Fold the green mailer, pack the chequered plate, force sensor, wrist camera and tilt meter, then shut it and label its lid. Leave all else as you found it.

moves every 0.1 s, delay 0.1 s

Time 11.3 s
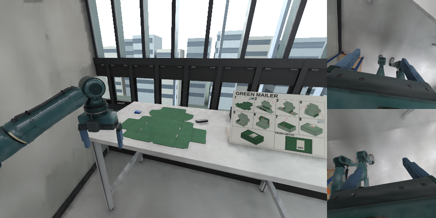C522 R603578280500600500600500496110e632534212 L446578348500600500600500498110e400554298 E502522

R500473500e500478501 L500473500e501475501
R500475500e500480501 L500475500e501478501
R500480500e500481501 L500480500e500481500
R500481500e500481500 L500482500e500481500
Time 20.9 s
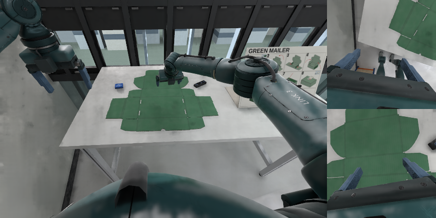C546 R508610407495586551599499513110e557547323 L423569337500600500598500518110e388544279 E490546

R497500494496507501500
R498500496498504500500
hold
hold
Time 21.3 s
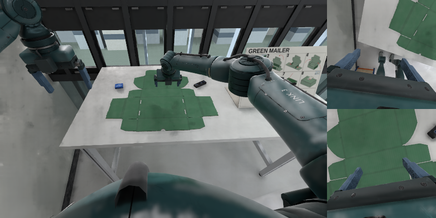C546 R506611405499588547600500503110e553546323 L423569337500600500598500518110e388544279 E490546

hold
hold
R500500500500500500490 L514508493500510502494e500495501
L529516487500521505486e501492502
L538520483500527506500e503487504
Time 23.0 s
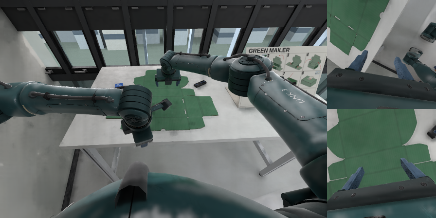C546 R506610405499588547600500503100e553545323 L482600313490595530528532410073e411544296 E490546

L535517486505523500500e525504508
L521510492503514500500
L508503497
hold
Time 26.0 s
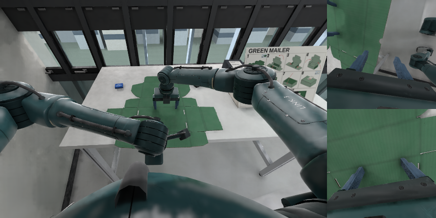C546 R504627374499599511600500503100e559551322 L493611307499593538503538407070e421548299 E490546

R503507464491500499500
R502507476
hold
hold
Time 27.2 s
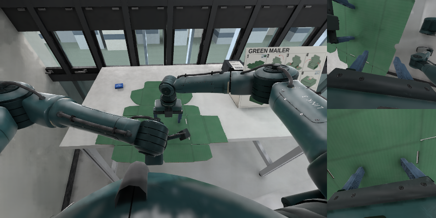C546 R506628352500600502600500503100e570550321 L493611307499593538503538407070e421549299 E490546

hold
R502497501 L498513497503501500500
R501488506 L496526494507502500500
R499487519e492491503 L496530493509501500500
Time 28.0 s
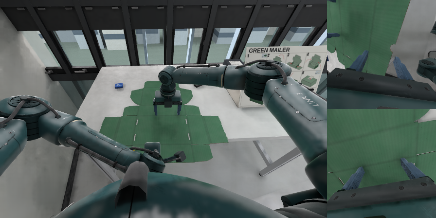C546 R505624363500600499600500502100e565548322 L492625305500584554501554416070e423557298 E490546

R498500530501501500500 L500505518
R498504526 L499501513
R498508520
R499513511
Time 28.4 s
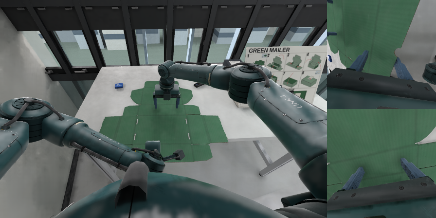C546 R505625375500600500600500501100e555551322 L491628310500582557501557418070e423559297 E490546

R500515504 L500497501500500500497
R500511500 L500483501499500500500
R501509499 L500468503
L501461505498500500500e497474504
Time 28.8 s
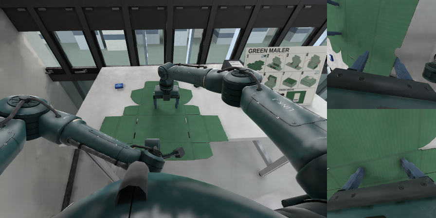C546 R504627377500600501600500501100e551554322 L491623311500582557501557418067e422557298 E490546

L501458508498500500500e494470504
L500458512497500500500
L500459516497500500500
L500461520497500500500
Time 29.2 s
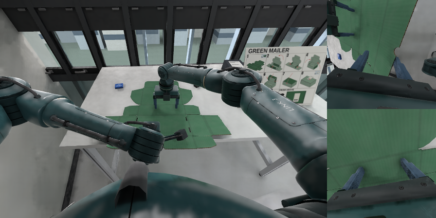C546 R504627377500600501600500501100e551554322 L491605314499584554501554416067e420546299 E490546

L500462523498500500500
L500465526498500500500
L500467529497500500500
L500469532497500500500
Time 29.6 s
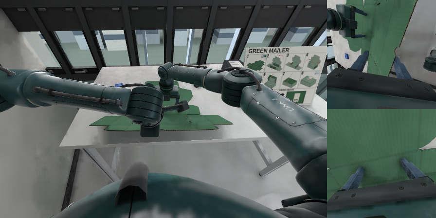C546 R504627377500600501600500501100e551554322 L491590323499586550501550414067e417536299 E490546

L500471534498500500500
L500475536498500500500
L501478538498500499500e507488501
L501482538498500499500
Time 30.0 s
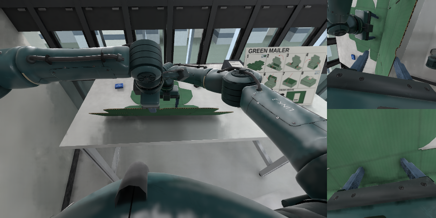C546 R504627377500600501600500501100e551554322 L491578338499589546501546411067e418530299 E490546

L500486533498500500500
L500499507500500500500
L500512480
L499521465502500500500
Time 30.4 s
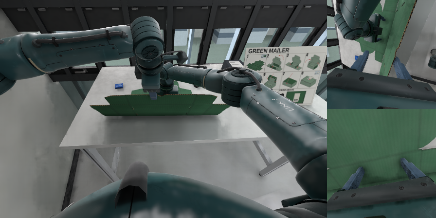C546 R504628377500600501600500501100e551554322 L491575345499589545501545411067e420528299 E490546

L499526462
L499530463
L500533465498500500500e497512500
L500536467496500500500
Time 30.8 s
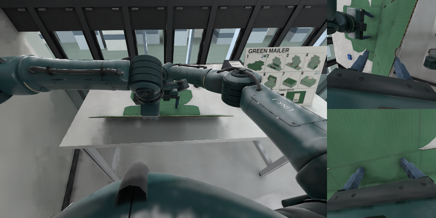C546 R504628377500600501600500501100e551554322 L491585328499589546501546411067e417533298 E490546

L499536468494500500500
L497531465491500500500
L493525462488500500503
L482516467491500500500
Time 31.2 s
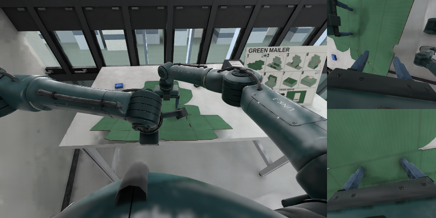C546 R504627377500600501600500501100e551554322 L491599313500593537501537407067e417539299 E490546

R501507498 L474508476495500500500
R502494495e508492502 L481503488
R502480490e517484503
R505475481504500500500e533479503
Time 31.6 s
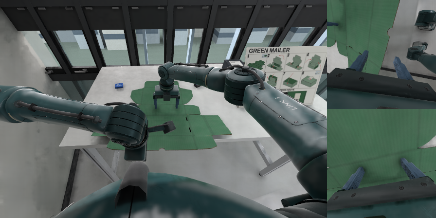C546 R505626375500600500600500501100e553553322 L483602304500595531501531405070e409542294 E490546

R509481472507500500500
R512488466508500500500 L500500500
R512492463509500500500
R512495461509500500500
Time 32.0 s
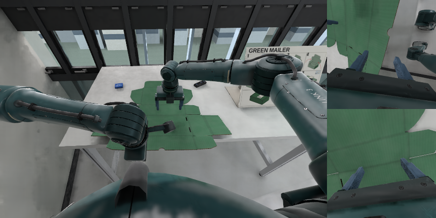C546 R508618364500599511600500501100e569545322 L483602304500595531501531405070e409542295 E490546

R511499463510500501500 L500502500
R509509470510500501500e519499494 L499511502501500500500
R507519479509500500500e508504497 L498521504502500500500
R503522488506500500500 L498526505503500500500
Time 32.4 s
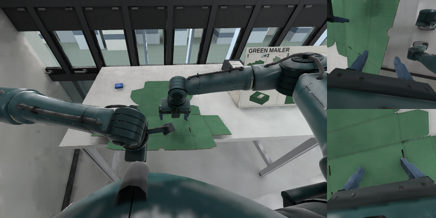C546 R512620349499597526600500501100e581542319 L483605305500595532501532405070e409543295 E490546

R501518495 L498525505
R501515498 L499516503501500500500
R500515499 L499507501
R500510499
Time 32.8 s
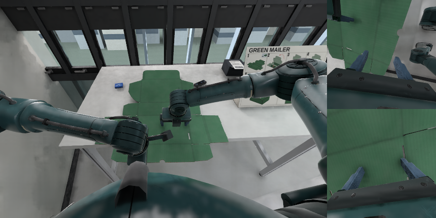C546 R513626347499596529600500501100e582546319 L482613306500594534501534406070e408548294 E490546

hold
hold
hold
L500515499505500500503
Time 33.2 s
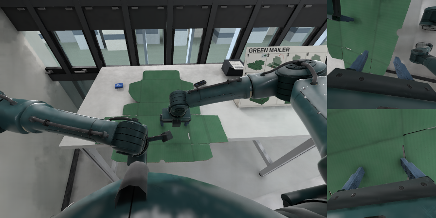C546 R513626348499595530600500501100e581546319 L482613306500594534501534406070e408549294 E490546

L499530498510500500500
L499534497511500500500e508520499
L500527501510500500500e508517499
L500516511508500500500e505510499
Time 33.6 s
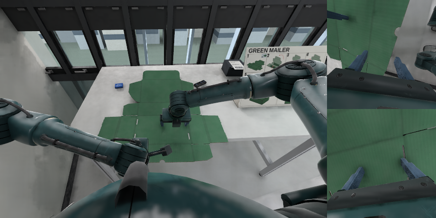C546 R513627348499595530600500501100e581546319 L482625305499589546501546411073e410555294 E490546

L500506519505500500495
L500488516503500500500
L500474510502500500487
L501466512501500500500
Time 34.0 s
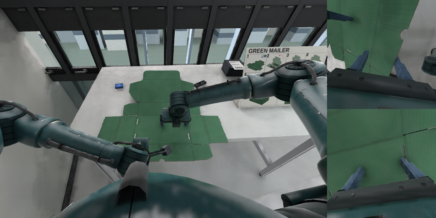C546 R513627348499595530600500501100e581546319 L482624310499586552501552414064e411557294 E490546

R500509498 L501467518500500499484
L501474525498500499500
L501483530496500500487e498480502
L501492534495500500500
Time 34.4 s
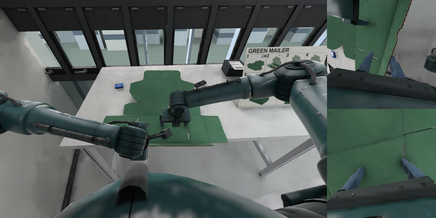C546 R513627348500595530600500500100e581546319 L482613318499587550501550413040e409549294 E490546

L501500536495500500495
L500509534495499499500
L500514530495500499500
L500511518497500500500
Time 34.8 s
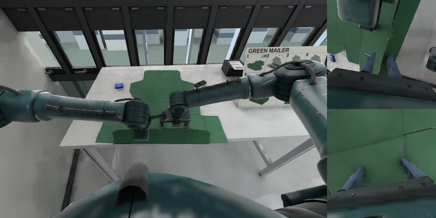C546 R513627348500595530600500500100e581546319 L482614331499590543501543410032e410546295 E490546

L499504505498500500500
L500495487495500500503
L499489473491500500500
L499487464490500500500
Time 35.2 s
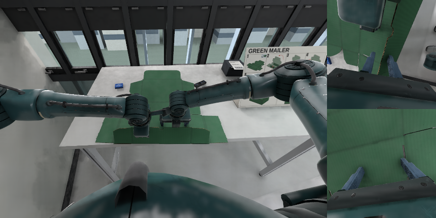C546 R513627348500595530600500500100e581546319 L482614330500593536501536407035e410546295 E490546

L498485463491499500500
L492476474491495497500
L484468490491490493500e474484487
L473476511493480486500e462491477
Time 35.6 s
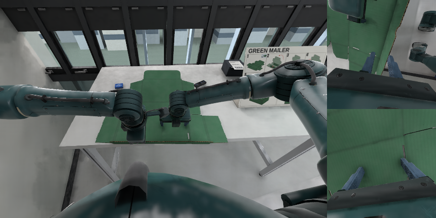C546 R513627348500595530600500500100e581546319 L479605318502597524507523403035e406543294 E490546

L465489528495470480500
L461496536496465477500
L461496539496465476500
L462498539495466477500
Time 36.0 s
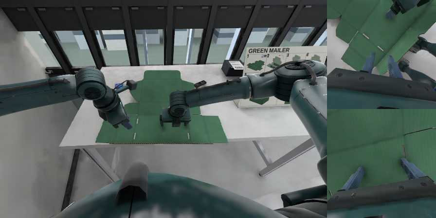C546 R513627348500595530600500501100e581546319 L464600329521595522552508415035e390543282 E490546

L463501540493468477500
L467508542489471477500
L472514543484476476504
L475517543482479476500
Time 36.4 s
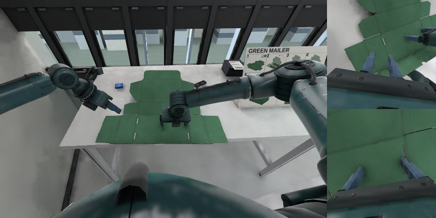C546 R513627348500595530600500501100e581546319 L449602346542588523582475448035e382550272 E490546

L478518544483478475505
L488522545490474476500e518522511
L499525544499470479500e513524504
L507523538505471484500
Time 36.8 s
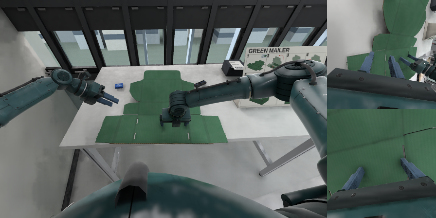C546 R513627348500595530600500501100e581546319 L442610364563573527577438486040e389559277 E490546

L511518527508476490500
L509509515507486495500
hold
hold
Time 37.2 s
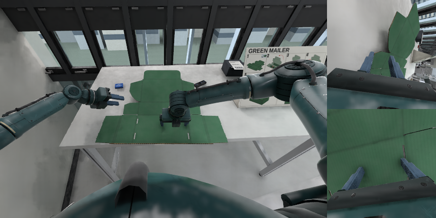C546 R513627348500595530600500501100e581546319 L444616374561561551570429501040e392567276 E490546

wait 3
L501501501
hold
L501501501
hold
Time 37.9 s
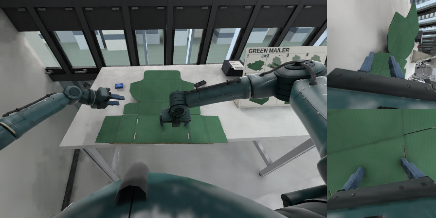C546 R513627348500595530600500501100e581546319 L445616374561561551571429500040e392568276 E490546

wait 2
L503511503500501496500
L507519505500501492500
L513518504499501492500
L517507502500501495500
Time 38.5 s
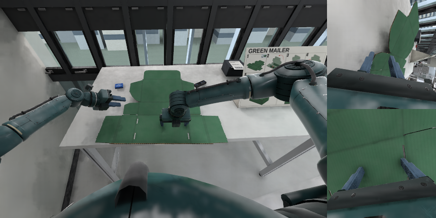C546 R513627348500595530600500501100e581546319 L446620375565557550566425500040e395572276 E490546

L518500500499502498500
L519495498497504500494
L519487495494507504500
L518482491492509508500e500474515
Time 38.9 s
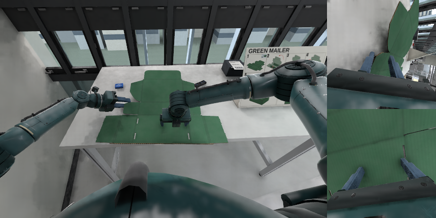C546 R513627348500595530600500500100e581546319 L453621375568556547563423499035e399573278 E490546

L518483488494506514500
L521488486497502518500
L522492486500499519500
L525496487502499518500
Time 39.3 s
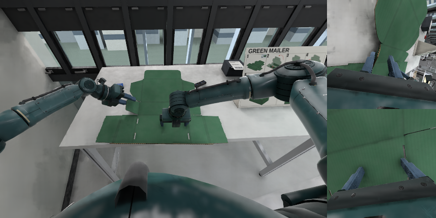C546 R513627348500595530600500500100e581547319 L461614370560571536576436499035e397562284 E490546

L527502489503498516500
L528506491503498513500
L528511493503498511500
L527515495504497509500
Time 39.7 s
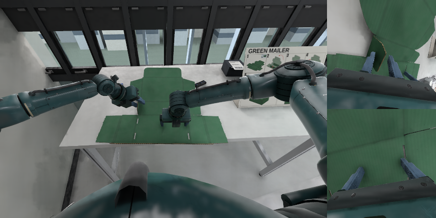C546 R513627348500595530600500500100e581547319 L472614365541582541590456499035e401553289 E490546

L524520499504498506500
L520522502503499504500
L511515503
L504506501
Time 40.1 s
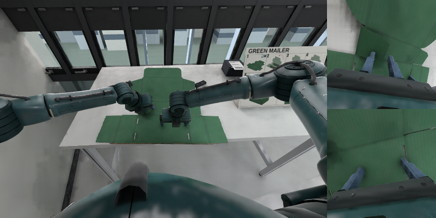C546 R513627348500595530600500500100e581546319 L483621364531583546594465499035e410555294 E490546

hold
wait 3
L499501501
hold
hold
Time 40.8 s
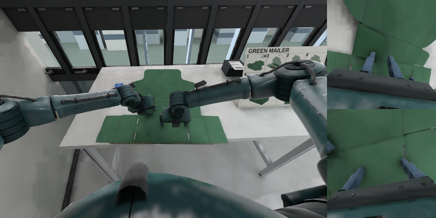C546 R513627348500595530600500500100e581547319 L484623364531583547594466499035e411556294 E490546

L499502501
Le500496501
L499501501
L500497501
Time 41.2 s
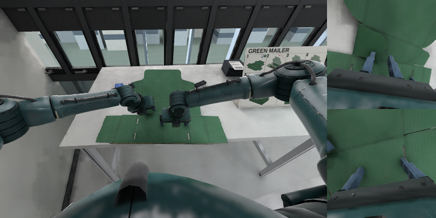C546 R513627348500595530600500500100e581546319 L483623364531583547594466499035e411555294 E490546

L500484497
L500469493500500500497
L497461487498504502500
L494463481496510504493
